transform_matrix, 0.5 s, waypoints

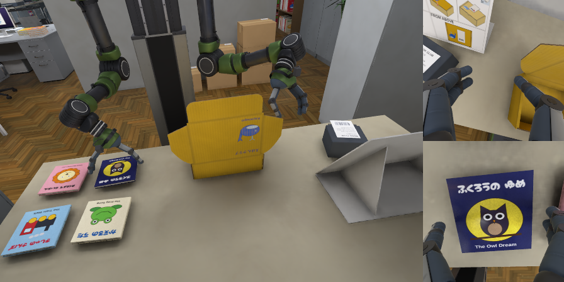R 405 -203 34, 20 1 -98, 6 -100 0, 126, tips 0 -91 135, 12 90 136, -12 89 137. L 421 440 182, 64 7 -76, 19 -98 8, 73, tips 0 46 146, 12 -45 146, -12 -44 147. Base. Camera 1065 124 595, -79 5 -61, 12 99 -8
right matrix: 0.977 0.056 0.204 0.405 0.056 -0.998 0.009 -0.203 0.204 0.003 -0.979 0.034; gripper: 0.126; thumb: 0.000 -0.091 0.135; index: 0.012 0.090 0.136; middle: -0.012 0.089 0.137
left matrix: 0.742 0.195 0.641 0.421 0.200 -0.978 0.065 0.440 0.640 0.080 -0.765 0.182; gripper: 0.073; thumb: 0.000 0.046 0.146; index: 0.012 -0.045 0.146; middle: -0.012 -0.044 0.147
base: 0.000 0.000 0.000

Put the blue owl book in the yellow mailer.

right matrix: 0.977 0.057 0.206 0.405 0.057 -0.998 0.009 -0.203 0.206 0.003 -0.979 0.025; thumb: 0.000 -0.080 0.143; index: 0.012 0.077 0.145; middle: -0.012 0.077 0.145
left matrix: 0.741 0.195 0.642 0.421 0.200 -0.978 0.065 0.440 0.641 0.080 -0.764 0.182; thumb: 0.000 0.045 0.146; index: 0.012 -0.044 0.146
